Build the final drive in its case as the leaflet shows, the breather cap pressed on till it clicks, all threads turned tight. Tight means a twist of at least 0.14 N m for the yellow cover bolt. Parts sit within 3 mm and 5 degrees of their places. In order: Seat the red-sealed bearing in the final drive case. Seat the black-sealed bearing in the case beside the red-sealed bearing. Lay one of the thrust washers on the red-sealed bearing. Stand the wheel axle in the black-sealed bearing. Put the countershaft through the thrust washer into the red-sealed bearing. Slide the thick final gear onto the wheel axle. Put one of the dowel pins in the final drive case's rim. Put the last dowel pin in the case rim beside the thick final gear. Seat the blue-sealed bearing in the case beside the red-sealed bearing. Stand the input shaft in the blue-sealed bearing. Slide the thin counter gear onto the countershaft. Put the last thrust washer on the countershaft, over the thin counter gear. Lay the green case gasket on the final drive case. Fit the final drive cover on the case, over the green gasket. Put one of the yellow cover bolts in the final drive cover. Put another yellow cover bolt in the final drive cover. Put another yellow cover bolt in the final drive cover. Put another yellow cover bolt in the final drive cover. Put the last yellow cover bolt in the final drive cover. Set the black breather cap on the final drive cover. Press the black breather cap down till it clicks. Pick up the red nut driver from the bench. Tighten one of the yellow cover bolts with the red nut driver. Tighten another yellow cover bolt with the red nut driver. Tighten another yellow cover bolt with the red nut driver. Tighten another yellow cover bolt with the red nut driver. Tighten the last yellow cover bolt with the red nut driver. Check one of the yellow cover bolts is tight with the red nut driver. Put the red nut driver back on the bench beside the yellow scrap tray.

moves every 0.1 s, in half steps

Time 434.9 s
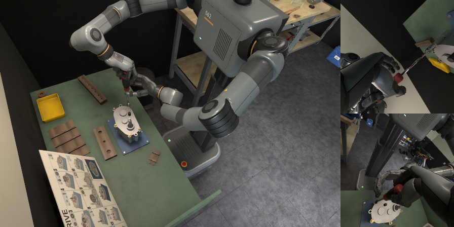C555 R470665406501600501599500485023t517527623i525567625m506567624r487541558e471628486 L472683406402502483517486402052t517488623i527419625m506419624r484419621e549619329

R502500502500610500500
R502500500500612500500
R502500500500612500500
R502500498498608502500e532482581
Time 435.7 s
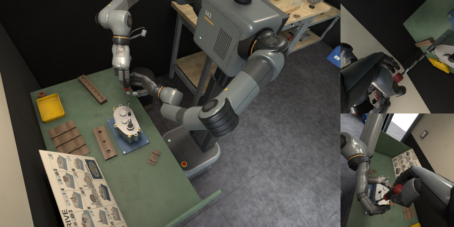C555 R470665407501600500496500400023t517527623i525567625m506567624r486542556e480622517 L472683407402502483517486402052t517488623i527419625m506419624r484419621e549619329

R504500494502520502500e532614480
R500498496500520502500e558664450
R496500504500520500500t501509498i500496499m500496499e566648443
R495500508502514500500t500501500i500499500m500499500e541578463
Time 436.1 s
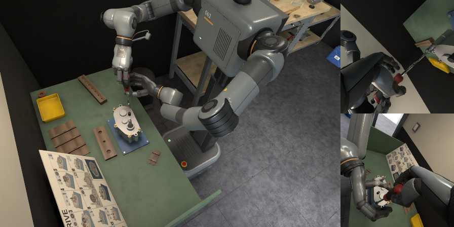C555 R471665406501600499481500402023t517527623i525567625m506567625r486542556e491651509 L472683407402502482517486402052t517488623i527419625m506419624r484419621e549619329

Rt500499500i500501500m500501500
Rt500499500i500502500m500502500
Rt500499500i500502500m500502500
Rt500498500i500503500m500503500
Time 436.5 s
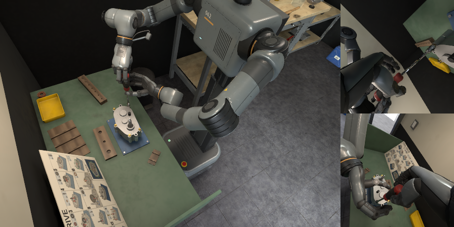C555 R470665406501600500479500402028t516525624i526569625m506569625r487542556e492653507 L472683407402502482517486402052t517488623i527419625m506419624r484419621e549619329

hold
Rr500499502
Rr500499505
Rr500498506
